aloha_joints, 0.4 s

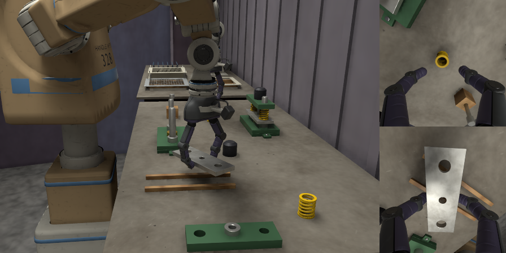R joints 118 40 -122 126 -67 8 -39, 324 -276 57, 0 0 -100, -86 -51 0, 47, tips 0 -32 145, 0 31 146. L joints 119 19 -127 94 -61 24 -157, 430 213 86, 0 0 -100, -77 -64 0, 56, tips 0 36 146, 0 -36 146. Torso joints 483. Base. Camera 214 -995 360, 11 95 -30, 99 -11 0
[2.079, 0.328, -2.208, 1.644, -1.068, 0.413, -2.747, 0.44, 0.000, 0.036, 0.146, 0.000, -0.036, 0.146, 2.055, 0.691, -2.137, 2.197, -1.161, 0.132, -0.678, 0.37, 0.000, -0.032, 0.145, 0.000, 0.031, 0.146, 0.483, 0.000, 0.000, 0.000]

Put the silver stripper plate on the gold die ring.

[2.079, 0.328, -2.208, 1.645, -1.068, 0.413, -2.747, 0.44, 0.000, 0.036, 0.146, 0.000, -0.036, 0.146, 2.088, 0.684, -2.122, 2.201, -1.172, 0.172, -0.955, 0.25, 0.000, -0.001, 0.134, 0.000, -0.013, 0.126, 0.483, 0.000, 0.000, 0.000]
